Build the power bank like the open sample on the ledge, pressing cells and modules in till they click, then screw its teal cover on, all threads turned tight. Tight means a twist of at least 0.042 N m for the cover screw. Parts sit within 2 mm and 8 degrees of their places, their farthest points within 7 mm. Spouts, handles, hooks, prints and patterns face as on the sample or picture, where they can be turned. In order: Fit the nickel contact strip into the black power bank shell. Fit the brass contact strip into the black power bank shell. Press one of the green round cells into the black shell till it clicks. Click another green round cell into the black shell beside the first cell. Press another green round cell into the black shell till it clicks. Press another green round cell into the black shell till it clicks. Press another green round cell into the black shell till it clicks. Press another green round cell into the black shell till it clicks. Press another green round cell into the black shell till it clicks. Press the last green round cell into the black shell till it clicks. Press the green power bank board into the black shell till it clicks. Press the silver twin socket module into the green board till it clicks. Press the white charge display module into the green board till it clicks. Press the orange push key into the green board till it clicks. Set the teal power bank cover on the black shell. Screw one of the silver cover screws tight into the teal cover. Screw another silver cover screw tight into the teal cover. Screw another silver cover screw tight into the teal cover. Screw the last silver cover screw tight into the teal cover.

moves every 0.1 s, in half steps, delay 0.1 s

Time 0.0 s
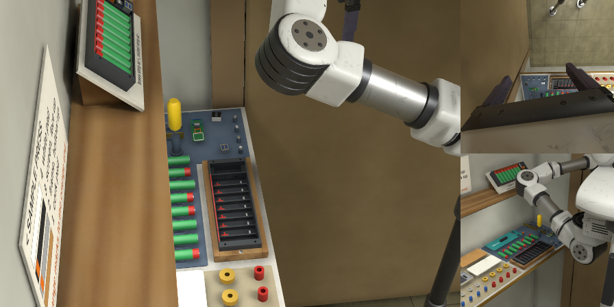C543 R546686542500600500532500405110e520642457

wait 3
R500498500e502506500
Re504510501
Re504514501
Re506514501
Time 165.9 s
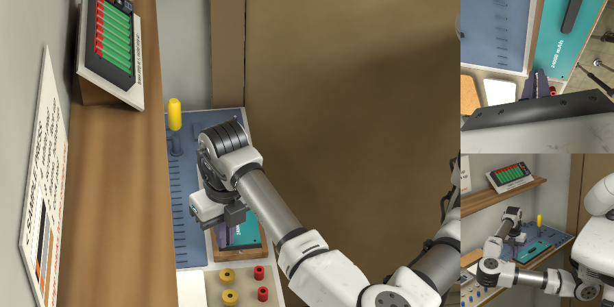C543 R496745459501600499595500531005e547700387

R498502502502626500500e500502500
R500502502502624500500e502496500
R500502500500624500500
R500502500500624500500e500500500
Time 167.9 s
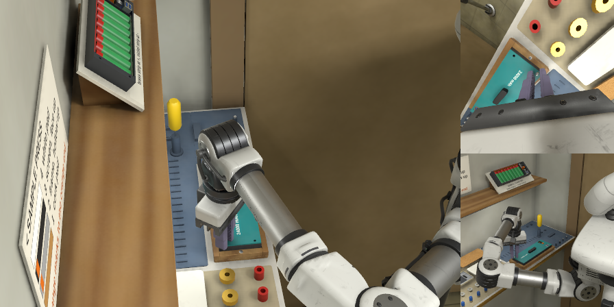C543 R496745460500600500466500406012e547700387

R500500500500376500500
R500500500500374500500
R500500500500376500500
R500500500500376500500e513454508
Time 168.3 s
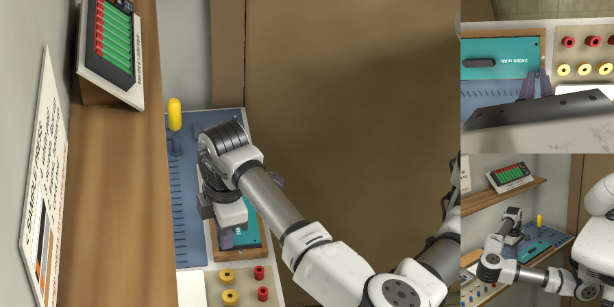C543 R496745460500600500551500414012e549693388

R500500500500376500500e509468505
R500498500500374500500e504490501
R500500500502374500500
R500500500502376500500e500504498
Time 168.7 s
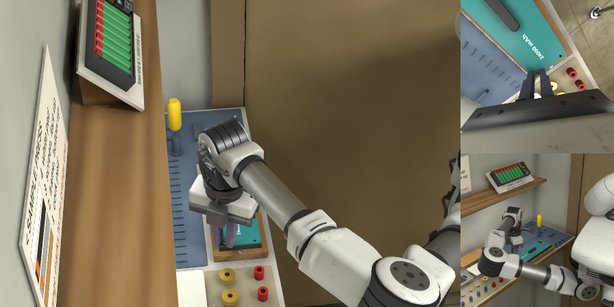C543 R496745460500600499599499487012e551688389

R500500500500376500500e498504500
R500502500500376500500e496512498
R500500500500374500500
R500498500500374500500e500502500
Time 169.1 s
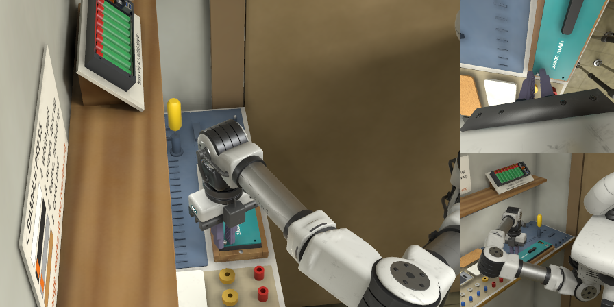C543 R496745460500600500573500569012e551688388

R500500498500376500500e500498502
R500502500500376500500e498504500
R500500500500376500500e500498500
R500500502500376500500e498506500
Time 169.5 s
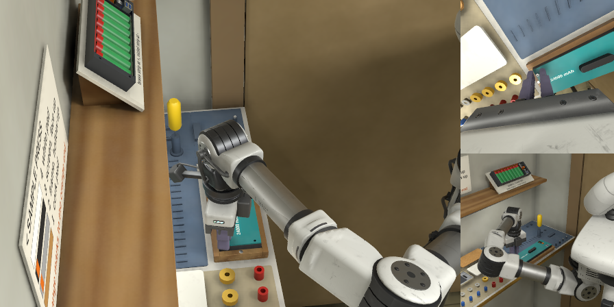C543 R496745459500600500491500600012e551688388

R500500500500374500500e500502500
R500500500500374500500e502494500
R500498500500374500500e500498500
R500500500500378500488
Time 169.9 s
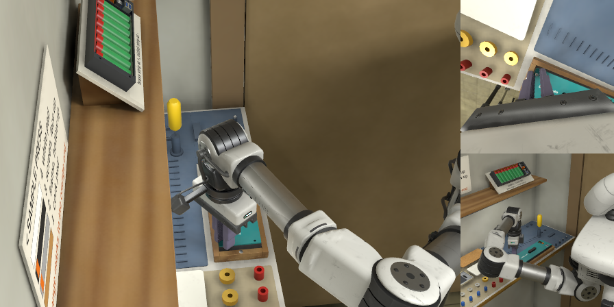C543 R496745459500600500417500555012e551688388

R500502500500388500500e507478505
R500500500500406500500
R500500500500442500500
hold
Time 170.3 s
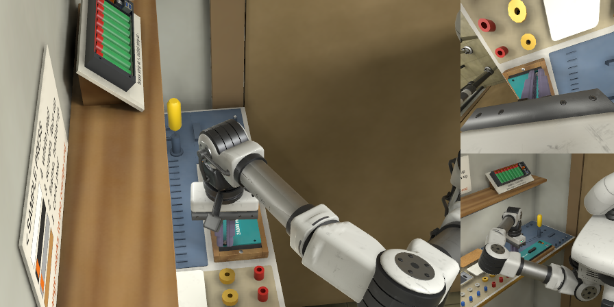C543 R496745459500600500401500485005e552683390

hold
hold
R500500500500500500500
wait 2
R500500500500538500500
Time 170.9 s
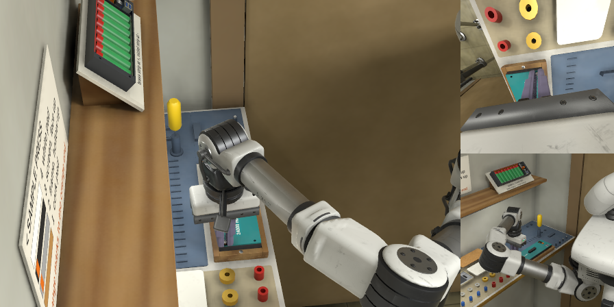C543 R496745459500600500402500480005e552683390

R500500500500578500500
R500500500500604500500
R498500500500616500500
R498500500500622500500e485546492
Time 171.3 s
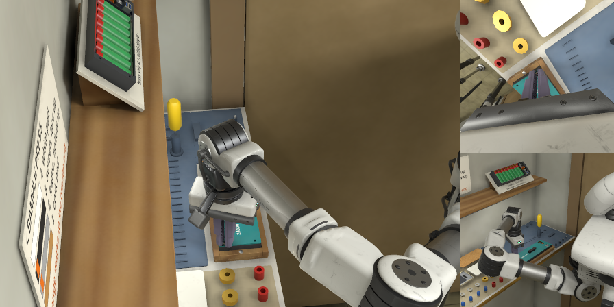C543 R496745459501600500411501546005e550689388

R498500500500624500500
R498500500500626500500
R498500500500626500500
R498500500502624500500
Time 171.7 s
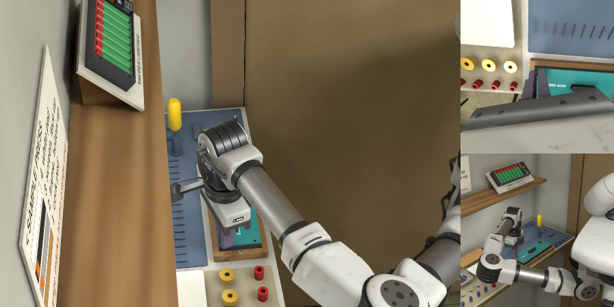C543 R496745459501600499481501598005e548698387

R498500500502624500500
R498500500500624502500e500506498
R498500500500624502500
R498500502500624500500e504490499
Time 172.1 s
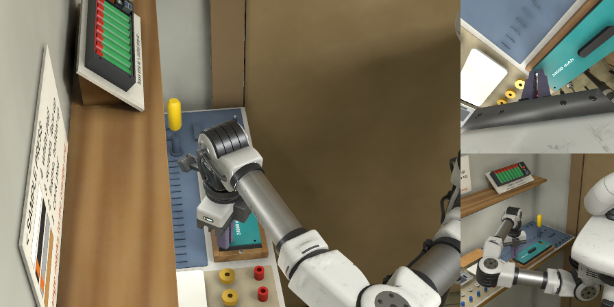C543 R496745459500600499564500577005e547701387

R498500502500626500500e502492500
R498500502500626500500
R498500502500626500500e502498498
R500500500502624500500
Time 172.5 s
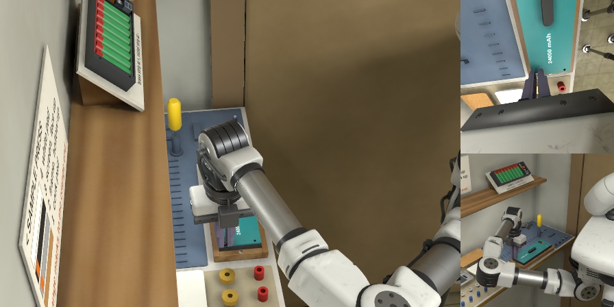C543 R496745459501600499600499497005e547701387

R500500500500624500500e498508500
R500500500500624500500e502492500
R500500500500626500500
R500500500500626500500e498506500
